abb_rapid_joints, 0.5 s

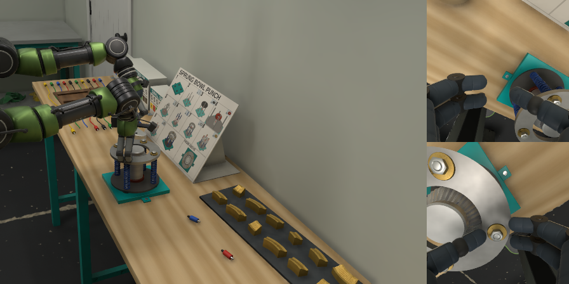R joints -12 8 89 30 -71 129, 539 -70 132, 0 -1 -100, -50 -87 1, 25, tips 0 -21 129, 12 20 131, -12 20 131. L joints -4 20 78 35 -79 116, 618 125 164, 0 0 -100, 41 -91 0, 24, tips 0 21 129, 12 -20 131, -12 -19 130. Torso joints 838. Base. Camera 148 -1189 783, 47 77 -44, 87 -48 9
T_ROB_R: MoveAbsJ [-12.3,7.6,89.3,29.8,-70.5,128.5], vmax, fine, tool0;
T_ROB_R: g_MoveTo 24.6;
T_ROB_R: Set_thumb [0.0,-21.4,129.3];
T_ROB_R: Set_index [11.5,20.0,130.5];
T_ROB_R: Set_middle [-11.5,20.4,130.8];
T_ROB_L: MoveAbsJ [-3.6,19.9,77.7,35.3,-78.7,116.4], vmax, fine, tool0;
T_ROB_L: g_MoveTo 24.2;
T_ROB_L: Set_thumb [0.0,21.5,129.2];
T_ROB_L: Set_index [11.5,-20.3,130.6];
T_ROB_L: Set_middle [-11.5,-19.4,130.3];
Set_torso [838.0];
Set_base [0.0,0.0,0.0];

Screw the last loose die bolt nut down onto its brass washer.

T_ROB_R: MoveAbsJ [-10.4,17.2,76.4,39.8,-98.8,84.8], vmax, fine, tool0;
T_ROB_R: Set_thumb [0.0,-21.7,129.4];
T_ROB_R: Set_index [11.5,20.2,130.5];
T_ROB_R: Set_middle [-11.5,20.4,130.7];
T_ROB_L: MoveAbsJ [-3.6,19.8,77.9,35.3,-78.7,116.5], vmax, fine, tool0;
T_ROB_L: g_MoveTo 24.4;
T_ROB_L: Set_thumb [0.0,21.4,129.3];
T_ROB_L: Set_index [11.5,-20.4,130.5];
T_ROB_L: Set_middle [-11.5,-19.7,130.4];
Set_base [0.0,0.1,0.0];
